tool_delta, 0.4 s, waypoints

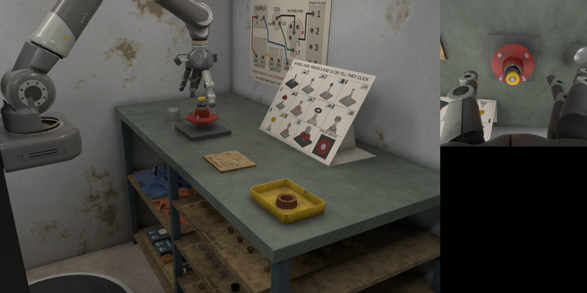R -74 339 1472, 0 100 0, -46 0 89, 150, tips 0 -89 178, 30 123 158, 0 84 180, -30 123 158. Base. Camera 484, 0 35 94, 100 1 0

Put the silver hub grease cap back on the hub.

R500500487500500500487t500509499i500502499m500494498r500502499 B500500500
